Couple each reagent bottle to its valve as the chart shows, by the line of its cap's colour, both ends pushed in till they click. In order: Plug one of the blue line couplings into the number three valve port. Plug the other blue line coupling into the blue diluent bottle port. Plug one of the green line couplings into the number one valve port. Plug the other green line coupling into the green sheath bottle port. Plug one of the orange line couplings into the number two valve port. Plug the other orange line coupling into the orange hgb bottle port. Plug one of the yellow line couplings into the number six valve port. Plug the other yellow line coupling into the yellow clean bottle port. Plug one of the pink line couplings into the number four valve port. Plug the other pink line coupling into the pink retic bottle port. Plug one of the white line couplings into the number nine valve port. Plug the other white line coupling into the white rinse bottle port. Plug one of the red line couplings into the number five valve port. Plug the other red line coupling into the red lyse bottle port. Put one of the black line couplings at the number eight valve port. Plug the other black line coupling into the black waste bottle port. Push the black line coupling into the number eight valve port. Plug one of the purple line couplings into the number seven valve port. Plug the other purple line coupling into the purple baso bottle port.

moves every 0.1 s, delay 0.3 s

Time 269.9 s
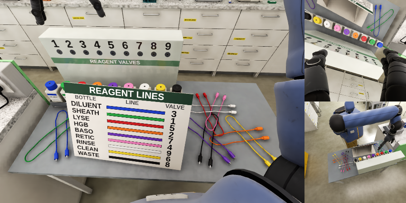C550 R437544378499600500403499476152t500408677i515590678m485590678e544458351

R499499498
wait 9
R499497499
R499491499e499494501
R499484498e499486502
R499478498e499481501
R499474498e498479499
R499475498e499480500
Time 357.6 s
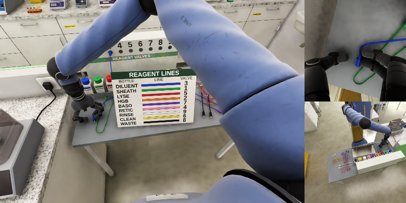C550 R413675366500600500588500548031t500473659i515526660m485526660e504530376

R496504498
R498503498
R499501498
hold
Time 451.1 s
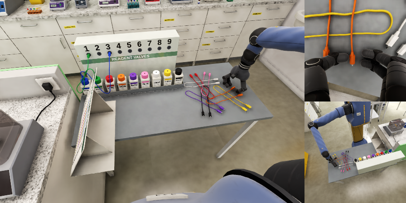C550 R636678423500600500451500587030t500473658i515525660m485525660e667547329

hold
Rt500505500i500496500m500496500
Rm500495500
Ri500495500
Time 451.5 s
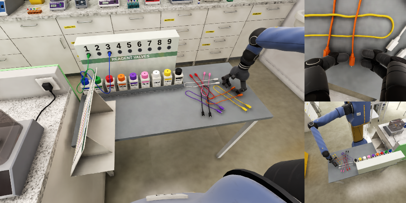C550 R636678423500600500446500584030t500473658i515525660m485525660e668547329

Rt500503500i500496500m500495500
Ri500496500m500496500
Rt500503500i500496500m500496500
Rt500503500i500496500m500496500
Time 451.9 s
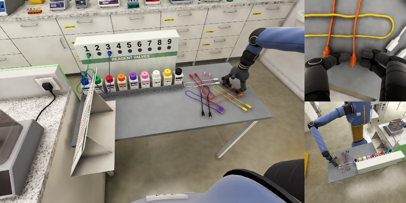C550 R636678423500600500446500584021t500477658i515521660m485521660e667547329

Rt500503501i500496501m500496501
Rt500504501i500496501m500496501
Ri500496500m500499500
R500499498t500498500i500495500m500501500
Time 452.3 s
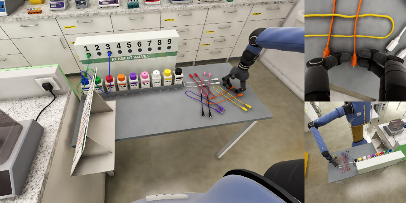C550 R636678423500600500446500584015t500480658i515517659m485517659e667547329

Ri500495500
Ri500495500
Rt500501500i500501500
Rt500506498i500498499m500496499
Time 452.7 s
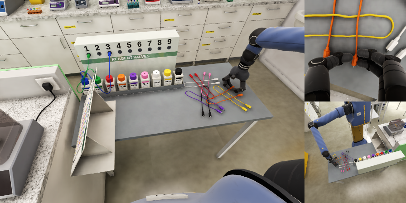C550 R636678423500600500446500584009t500483659i515513660m485515660e668547329

Rt500511495i500495496m500493496
Rt500513493i500491495m500490495
hold
R499497499
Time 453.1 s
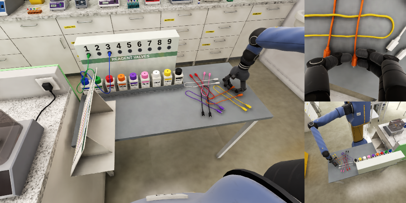C550 R636678423500600500446500584009t500481658i515510660m485515660e668547329

R499495499m500491496
R499491499i500491496
R499488499
R499487499
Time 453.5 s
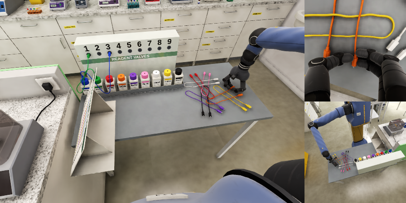C550 R636678423500600500446500584005t500484657i515510659m485514659e668547329

R500488499
R500491499
R499494499
R499496499
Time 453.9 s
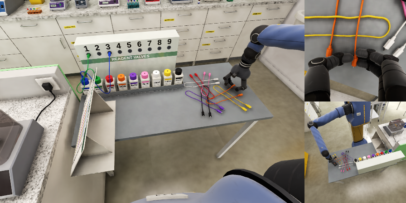C550 R636673423500600500446500584005t500484657i515510660m485514659e668546327

hold
hold
hold
hold
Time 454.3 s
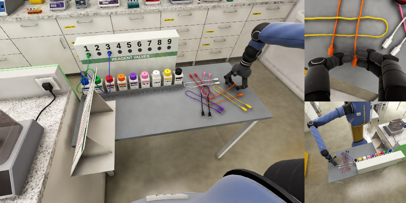C550 R636672423500600500446500584005t500484657i515510660m485514659e669545327

hold
hold
hold
hold
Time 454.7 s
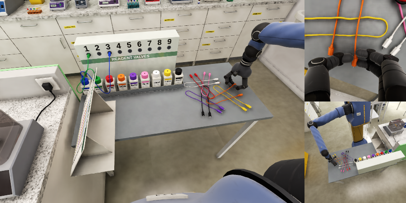C550 R636672423500600500446500584005t500484657i515510660m485514659e669545327

R499496499
R499494499
R499490499e499496501
R498485498e498494502
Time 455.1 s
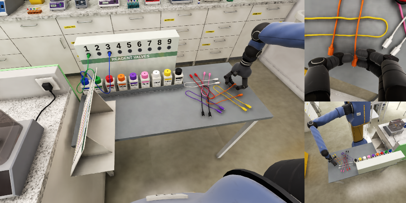C550 R636672423500600500446500584005t500484657i515510660m485514659e669545327

R496478497
R493474496
R491472496
R489472495500499499500
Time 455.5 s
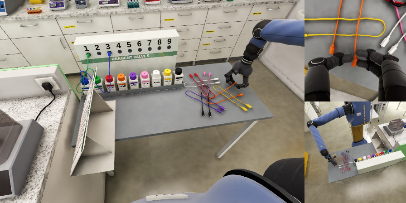C550 R635667423500600500446500584005t500484657i515510660m485514660e669543326

R485470494501496499500
R483467492502494499500
R481464491504491498500e505492491
R478463490505487498500e504491492
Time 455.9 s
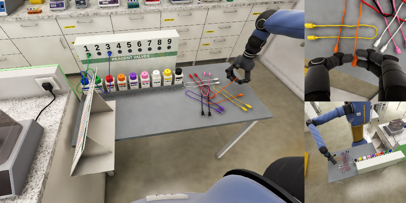C550 R632656421500600501446500584005t500484657i515510660m485514660e670541324

R476462489506485498500
R474461488506485499500
R473461488506485499500
R474461489506485499500
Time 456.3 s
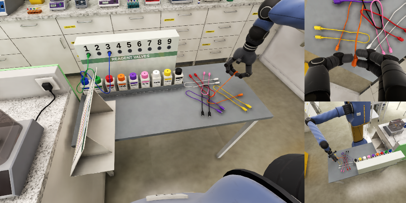C550 R623641418502600507434496575005t500484657i515510660m485514659e673538319

R475461489506485500500
R476460489507485501500
R479459490508484501500e508499484
R481455491508482502500
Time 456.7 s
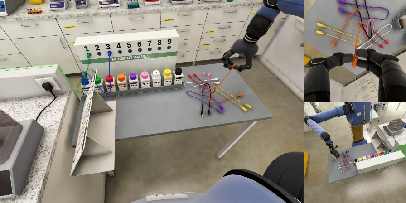C550 R612625414502598519418491557005t500484657i515510660m485514659e676537314

R483451492509480503500
R487450493510480504500
R490448494510479506500
R493448495509479506500
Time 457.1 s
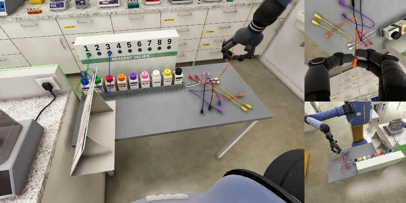C550 R602606411494595530407484533005t500484657i515509660m485514659e679536307

R495452497508482506500
R496457498507485505500
R498463499505489504500
R499469499503493503500
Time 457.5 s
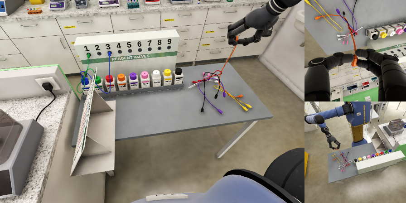C550 R597581409475588541403474495005t500484657i515509660m485514659e684541297

R498473498503494502500
R496474498503495501500
R493475497502496500500
R489474496502496500500e499492502
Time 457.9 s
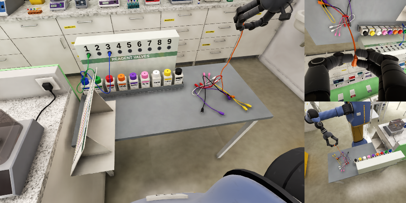C550 R596568409465583542407471480005t500484657i515509660m485514659e685541295

R486475495502496501500e499490500
R482476494503495501500t500508497i500493497m500493497e498492502
R477481493
R474486492502498500500
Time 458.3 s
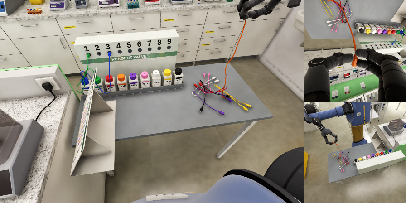C550 R594557408461581543409471472005t500484657i515509660m485514659e684538297

R470490491502498500500
R466494489
R462496488501500500500
R458497488502500499500e493486510
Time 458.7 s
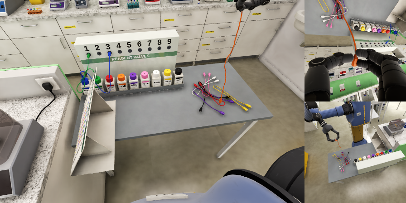C550 R584549406458580544410471467005t500484658i515510660m485514660e682533299

R455497487502500499500e491482511
R452497485t500509495i500491495m500491496e489481514
R450497485501500500500i500492495e486480517
R448497485502500500500t500510495i500491495e483477519
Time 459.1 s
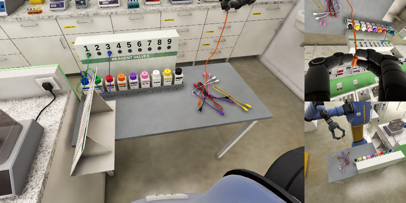C550 R568547402459579545410473466005t500484658i515510660m485514660e679526305

R449497485502500499500t500511494i500490494m500490495e480476521
R448497485t500512494m500489495e477474522
R448498485501499500500t500510495i500491495m500490495e474474522
R448497484502499500500t500509496i500492496m500492496e472473522
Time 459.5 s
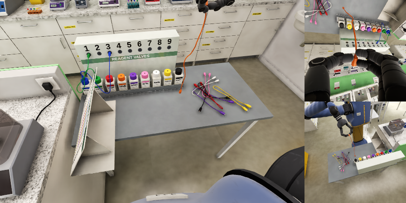C550 R543547395461579548409476466005t500485658i515509660m485514660e668510317

R449497484t500508496e469473522
R451497485501500499500t500509495i500491495m500491495e466473523
R454497486502500499500m500491496e465475521
R456497487e466477518
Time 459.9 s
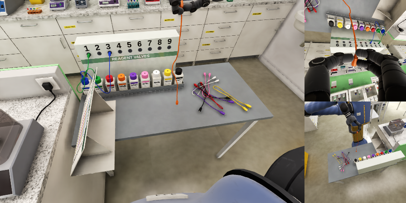C550 R523546390462578549409477465004t500485658i515509660m485514660e658499325

R461497488501500500500e469480515
R465497489501500500500i500492496e470482513
R468498490501499500500m500492496e473485511
R472498491501499499500e476488510
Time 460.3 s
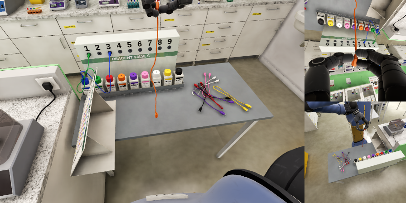C550 R503545385463578551408480465005t500485658i515509660m485514661e640485335

R476498492t500509496e479492509
R479498493e484494507
R484498494501500501500
R488499495
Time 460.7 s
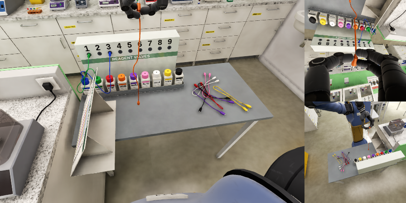C550 R487545381464578552408481465005t500485658i515510661m485514661e623474342

R492499496
R494498497
hold
hold
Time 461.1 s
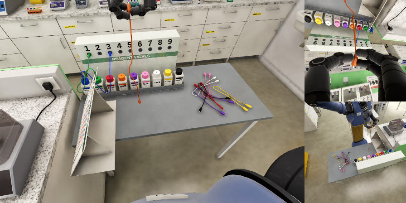C550 R482545380464577552408481465005t500485659i515510661m485514661e619472343

hold
hold
R499499498
R499500498
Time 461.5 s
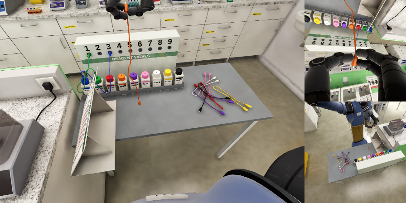C550 R480545379464577552408481465005t500485659i515510661m485514661e617471344

hold
R499499498
hold
hold
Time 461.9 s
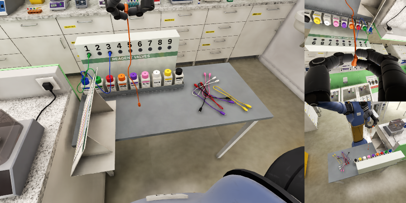C550 R480545379464577552408481465005t500485659i515510661m485514661e617472344

R499501498
R499505498
R499509498
R499512499
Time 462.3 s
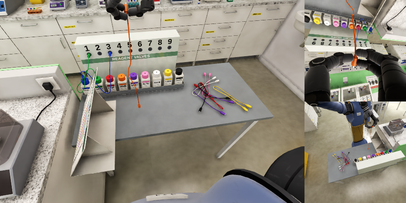C550 R480545379464577552408481465005t500485659i515510661m485514661e617472344

R499513498
R499512498e502506503
R499509498
R499506498
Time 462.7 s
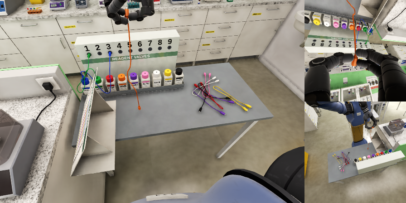C550 R480549379464577552408481465005t500485659i515510661m485514661e617473345

R500505498
R500504499
R499504499
R499505498
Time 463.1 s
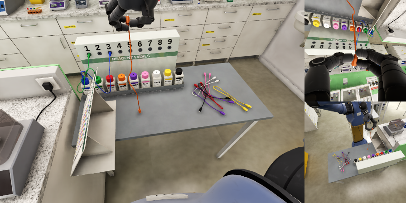C550 R480554379464577552408481465005t500485659i515510661m485514661e616475347

R499505498
R499505498
R499506498
R499508499
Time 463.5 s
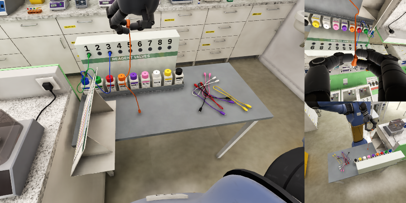C550 R480557379464577552408481465005t500485659i515510661m485514661e616476348

R497511500499500499500
R494515502498500498500
R489519507495500497500e488508512
R484523511493500496500e481508515
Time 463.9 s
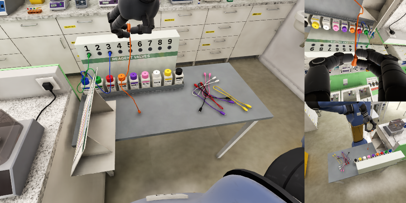C550 R480561379464577552408481465005t500485659i515510661m485514661e615478350

R480525514492500495500
R477526516490500494500
R476527517489501494500
R475526517489501494500t500509494i500491495m500491495
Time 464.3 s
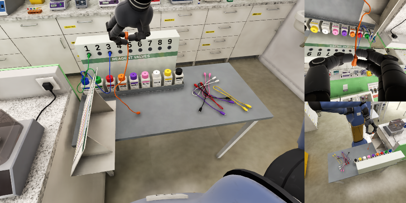C550 R476569383467582547408482466005t500485659i515510661m485514661e608480355

R475526517489500494500t500509495m500492496e464512518
R476526518490501494500m500491495
R475524519490501495500
R473522520491501495500
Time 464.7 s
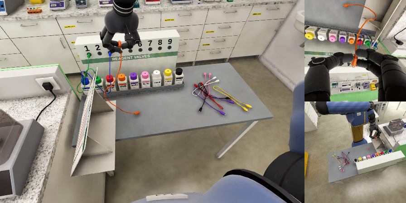C550 R466582391476592532406486470005t500485659i515510661m485514661e593485364

R471519522492501496500m500492496
R469516523493501497500e457512510
R468515524493501497500
R467513524494501497500m500491496
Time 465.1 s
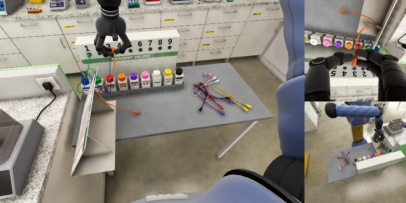C550 R456594400484597517404489473004t500485659i515509661m485514661e575490372

R467513524494501497500
R468513524494500497500t500511494i500490495m500490495e447513502
R472516522495500497500t500509495i500492495m500492495e448505496
R476517519497501498500t500510494i500491495m500491495e454505495
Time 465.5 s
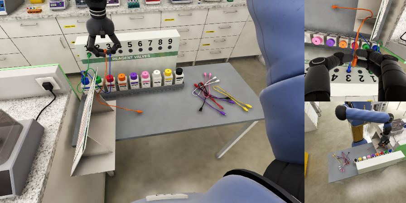C550 R442601411489599505404491475004t500485659i515509661m485514661e554495376

R484518516499501499500t500511493i500490494m500490494e468513500
R492520513t500512493i500489494m500489494e480518504
R497521509500500500500e487518504
R498518506
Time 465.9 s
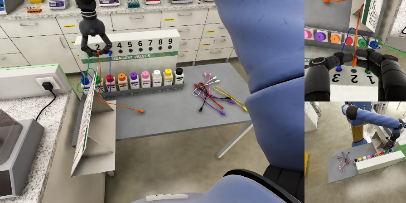C550 R430610422494600495403493477004t500485659i515509661m485514661e529500375

R498512504t500511494i500490494m500490495
R499507501t500509496i500492496m500492496
hold
R499499499t500509495
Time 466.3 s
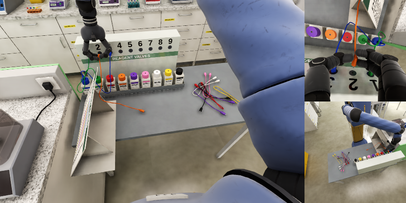C550 R428618426494600494403493477004t500485658i515509661m485514661e526505376

hold
hold
R499498501
R499497503
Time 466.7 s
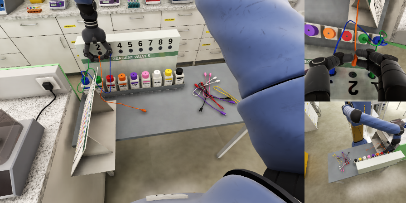C550 R428620427494600495403493477004t500485659i515509661m485514661e526506377

R498495506501501500500
R498494508
R498496506500501500500
R498497504
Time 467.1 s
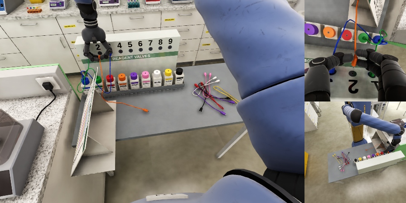C550 R428620428494600495403493477004t500485659i515509661m485514661e525506376

R498499503
R499500502
R499500501
R499500501
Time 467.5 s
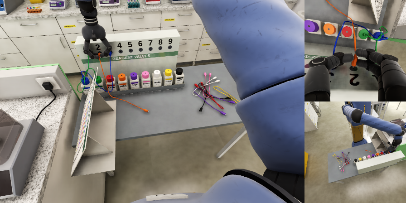C550 R427618432494600495403493478004t500485659i515509661m485514661e523507376

R499501500
R499502499
R499502499
R499501499
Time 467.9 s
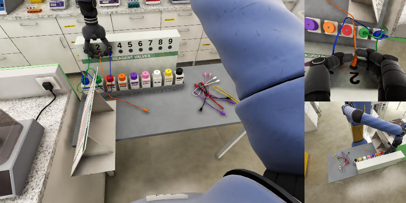C550 R427619433494600495403493478004t500485659i515509661m485514661e522507376

R500499500
R500498501
R499498501t500510494i500491494m500490495
R499497501t500511494i500490494
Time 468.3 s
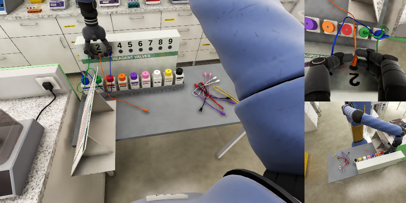C550 R427620433494600495403493478004t500485659i515509661m485514661e522508376

R500497502t500512493i500489493m500488494
R499497503
R499497504
R499498505
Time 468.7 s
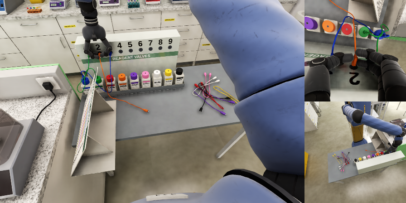C550 R427619433494600495403493478004t500485659i515509661m485514661e522508376

R499499505
R499499505
R499499506
R499499507
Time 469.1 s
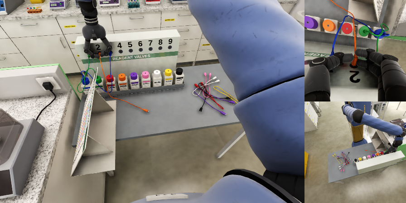C550 R427619435494600495403493478004t500485659i515509660m485513661e520508376

R499499506
R499498507
hold
R499498506
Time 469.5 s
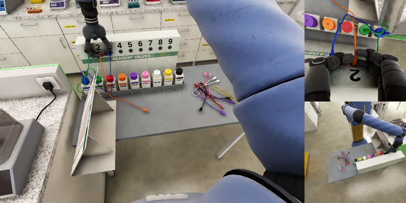C550 R426619436494600495403493478004t500485659i515509661m485513661e520509377

R499499503
R500499500
R500499499
R500499499
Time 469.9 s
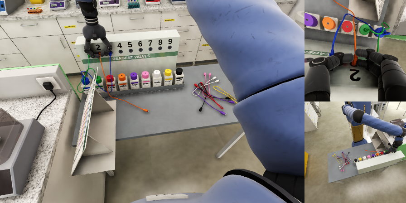C550 R426619437494600496403493477004t500485659i515509661m485513661e520509377

hold
hold
Rt500511493i500491494m500490494
Rt500504497i500499497m500497497
